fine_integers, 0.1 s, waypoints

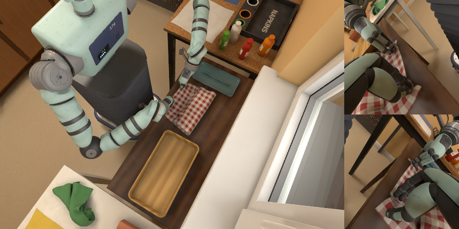R 374 -12 13, 0 2 -100, 6 100 2, 23, tips 12 12 104, 18 46 105, 4 49 105. L 379 125 14, -1 -2 -100, -6 100 -2, 0, tips 11 -29 103, 17 -32 102, 6 -36 104. Base. Camera 603 -333 984, -18 29 -94, 85 52 -1
37417,-1242,1280,-922,-31385,-238,2280,1215,1209,10436,1780,4638,10546,388,4859,10548,37908,12546,1382,884,-31347,279,0,1059,-2875,10295,1670,-3222,10156,562,-3625,10443,0,0,0

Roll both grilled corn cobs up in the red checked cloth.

37482,-982,840,-789,-31383,-323,84,1230,1460,10432,1781,3807,10453,390,3946,10554,37947,12585,1255,771,-31355,263,0,1421,-4340,9757,1569,-2546,9801,468,-3186,10173,-8,12,2
